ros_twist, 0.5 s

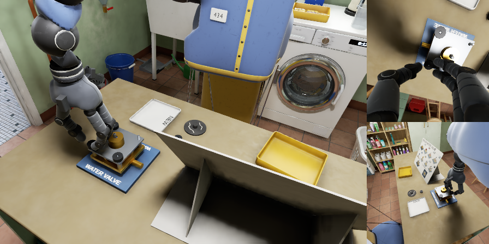R 760 -208 106, -1 0 -100, -12 99 0, 26, tips 0 -25 177, 15 23 178, -15 23 178. Camera 1090 161 552, -71 -25 -66, -36 93 3

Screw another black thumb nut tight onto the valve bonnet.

twist: {linear: {x: 0.005, y: 0.001, z: 0.000}, angular: {x: 0.01, y: 0.01, z: 1.74}}
gripper: {position: 0.026}
thumb: {thumb_x: 0.000, thumb_y: 0.000, thumb_z: 0.000}
index: {index_x: 0.000, index_y: 0.000, index_z: 0.000}
middle: {middle_x: 0.000, middle_y: 0.000, middle_z: 0.000}
